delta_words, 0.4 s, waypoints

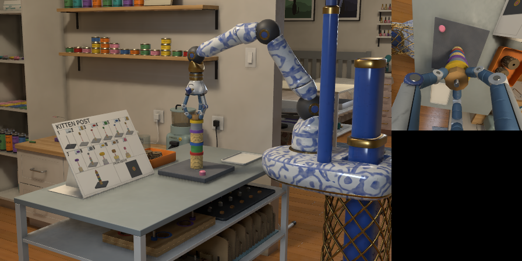R 4 368 2261, 1 100 0, -63 1 78, 38, tips 0 -27 146, 24 13 146, -23 14 146. Base. Camera 620, 0 19 98, 100 0 0

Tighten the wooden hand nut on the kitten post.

R right 1 tipaway 1 cw 55 close 14t500511496i486493494m510492495 B500500500
